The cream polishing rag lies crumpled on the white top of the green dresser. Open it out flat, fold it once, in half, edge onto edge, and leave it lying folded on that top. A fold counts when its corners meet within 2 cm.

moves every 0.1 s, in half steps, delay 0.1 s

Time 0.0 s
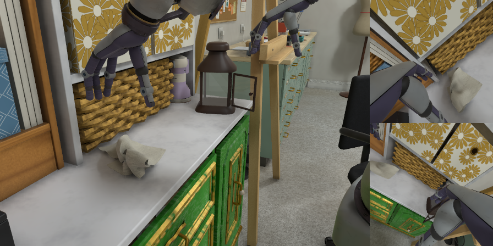C522 R564528463500600500414500552106t516488636i528615637m506616638r482616634 L469541392500600501586501448106t517512636i528385637m506384638r482384634

hold
Lm500501500
Lm500519500r501510502
Lm500542495r504541499
Lm500565476r506570479
Li500501500m500561461r506570459
Lr503544462
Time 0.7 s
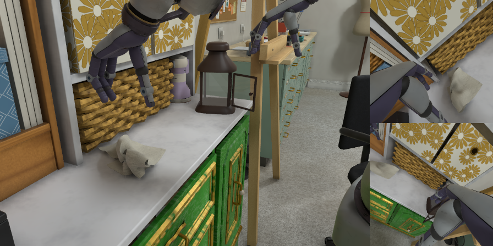C522 R564528463500600500414500552106t516488636i528615637m505616638r482616634 L469541392500600501586501448084t517512636i528385637m506438627r487438627

hold
Lr500505490
Lm500501498r500503491
Rm500498500
Rm500480500r501490502
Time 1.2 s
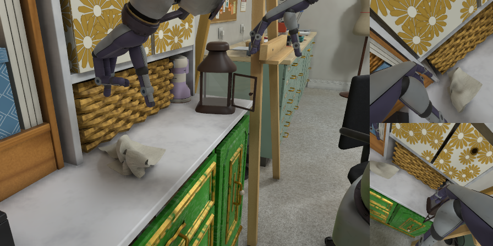C522 R564528463500600500414500552106t516488636i528615637m506616638r482616634 L469541392500600501586501448071t517512636i528386637m506464599r489468591

Rm500458495r504459498 Lr500501499
Rm500435476r506431479
Rm500440461r505430459
Rr503456463
Rr501481472
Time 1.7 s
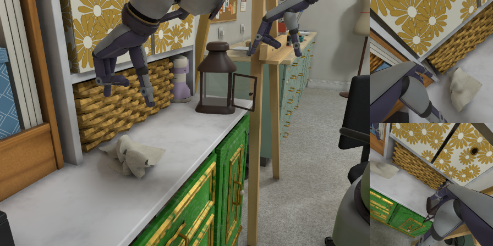C522 R564528463500600500414500552075t516488636i528615637m506544611r489542609 L469541392500600501586501448071t517512636i528386637m506464599r489469588

Rr500494486
Ri500499500m500499498r500497492 Li500501500
R489504494t500505501i500495501 Lt500495501i499508501
R470512487500498500500i499493501
R451522478500496500500t500505501i499493501 Lt500495501i499507501
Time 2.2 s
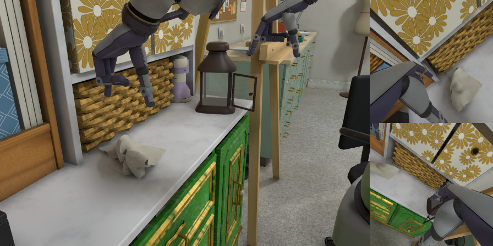C522 R563529462500600500414500552068t517490636i528612638m506537599r489531588 L469541392500600501586501448066t517510636i528391638m505464599r489469588

R436528470500494500500t500506500i500495500 Lt500494500i500505500
R427530465501494502500i500496500 Li500505500
R424532464501494502500t500505500i500496500 Lt500495500
R423532465501492502500t500505500i500496500 Lt500495500i500505500
R423532465501492502500t500506500i500496500 Lt500494500i500505500
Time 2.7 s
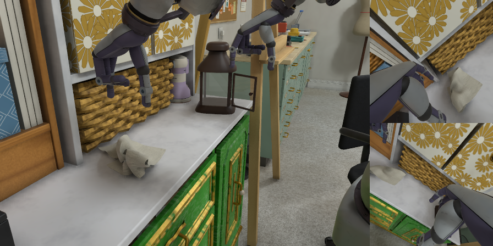C522 R544537454500600500412500547056t517498637i527604638m506537599r489531588 L469541392500600500586501448055t517502637i527398638m505464599r489469588

R423532465501494502500i500496500
R423534465502494504500t500505500i500496500 Lt500495500i500505500
R423534465502494504500t500505500i500496500 Lt500495500i500505500
R426534468502494504500t500505500i500496500 Lt500495500i500505500
R426538468502494504500t500505500i500496500 Lt500495500i500505500
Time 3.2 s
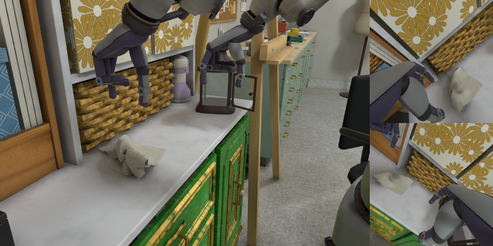C522 R523546444498600501409498541045t517506637i527598638m505537599r489531588 L469541392500600500586501448043t517494637i526406638m506464599r489469588

R426542468t500505500i500496500 Lt500495500i500505500
R426542468501496502500t500504500i500496500 Lt500495500i500505500
R428544467502494504500t500504500i500496500 Lt500496500i500505500
R430544468502494505500t500504500i500496500 Lt500496500i500505500
R431544470501494506500t500504500i500496500 Lt500496500i500505500
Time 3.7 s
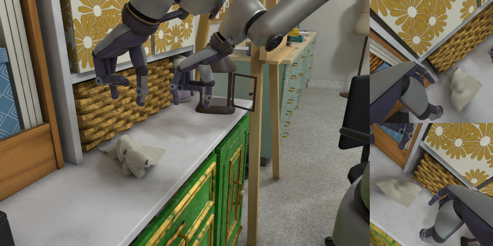C522 R503558435496600502407496537036t517512637i526592638m506537599r489531588 L469541392500600500586501448033t517488637i526413638m506464599r489469588

R437536474501494506500t500504500i500495500 Li500505500
R450530477502496504500i500495500 Lt500496500i500505500
R469518485t500503500i500495500 Lt500496500i500505500
R487506495501500502500t500503500i500495500 Lt500496500i500505500
Rt500503500i500494500 Lt500496500i500505500
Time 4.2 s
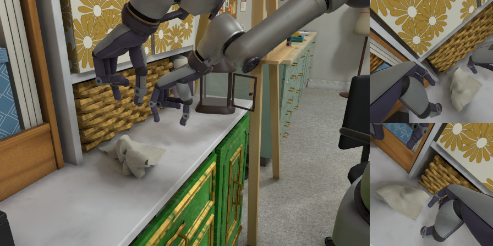C522 R490567429494600503406493533027t517517637i526585638m505537599r489531588 L469541392500600501586501448023t517482637i525421638m506464599r489469588

Rt500504500i500494500 Lt500496500i500505500
Rt500504500i500494500 Lt500496500i500505500
Rt500504500i500494500 Lt500496500i500505500
Rt500504500i500494500 Lt500495500i500505500
Rt500504500i500494500 Lt500495500i500505500
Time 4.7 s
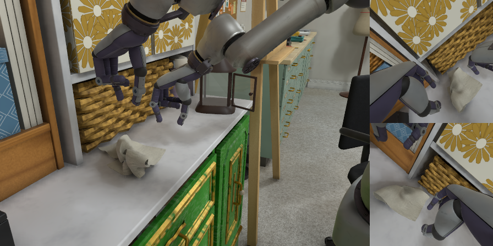C522 R490566429493600503406492533018t517522637i525576638m506537599r489531588 L469541392500600501586501448014t517477637i524428638m506464599r489469588

Rt500504500i500494500 Lt500495500i500505500
Rt500504500i500494500 Lt500495500i500505500
Rt500504500i500494500 Lt500495500i500505500
Rt500505500i500494500 Lt500495500i500505500
Rt499505500i499494500 Lt499495500i499506500
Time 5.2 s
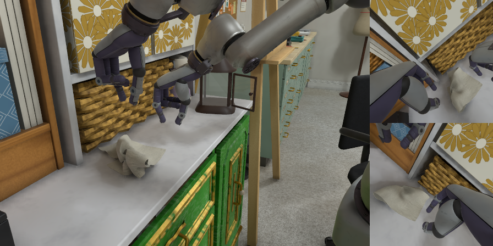C522 R490566429493600503406492533007t517528637i524567638m506537599r489531588 L469541392500600501586501448003t517469637i524436638m506464599r489469588

Rt499505500i499494500 Lt499495500i499506500
Rt500505500i500494500 Lt500495500i500506500
Rt500505500i499494500 Lt500495500
Rt500505500i499495500 Lt500495500
Rt500505500 Lt500494500
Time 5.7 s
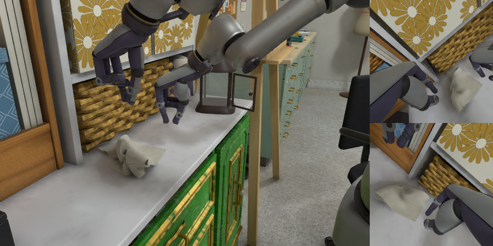C522 R490566429493600503406492533000t517535637i523558639m506537599r489531588 L469541392500600501586501448000t517463637i523444638m505463599r489469588

R496506500t500505500 Lt500494500i500501500
R487520495t500506500 Lt500493500
R478538490t500506500 L500500500501500502500t499492499
R472552486t499507500 Lt499494498i500503499m500501498r500500499
R469556485498500501500t499508499 Lm500502497r500501497
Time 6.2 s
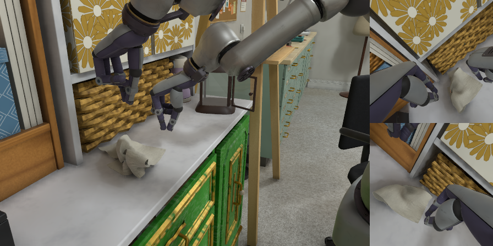C522 R486572428493600503406492533000t518540638i523555638m506537599r489531588 L469541392499600501586501448000t518458638i523444638m505463599r489469588

R474550490t499506498i499496499m500498498r500500499 L500500500501500502500i500503499
R482542495i500498499m500498497r500499497 Lt499494498i500504498m500502495r500501496
R492532497 L502500499501498502500m500502495r500501496
R498522501t499506498i500497499m500498496r500499497 L501502502i500504499m500502495r500501496
R506512508i500496498m500498495r500499496 L501504506501500502500m500502495r500501496
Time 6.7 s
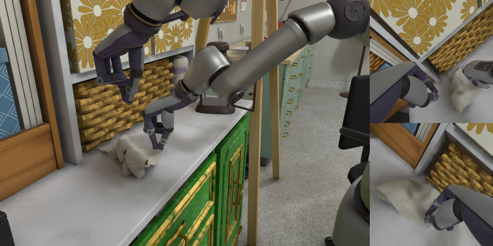C522 R482584426493600502406492533000t518542637i523555638m506537598r489530586 L470541392497600501586503449000t518458637i523445638m506464597r489471583

R516508517r500499495 L501508513m500502495r500500497
R530502528499500498500t499507498i499492497m500498495 L501516522m500502495r500500497
R542502540498502496500t501521492i498477489m500498495r500500497 L501524530500502500500m500502495
R550502547498502495500t503534484i497465479m500498495r500500496 L501526537500504500500m500502495
R555500548t504539480i497462475m500498495r500499495 L502526539500504500500i500503499m500502495
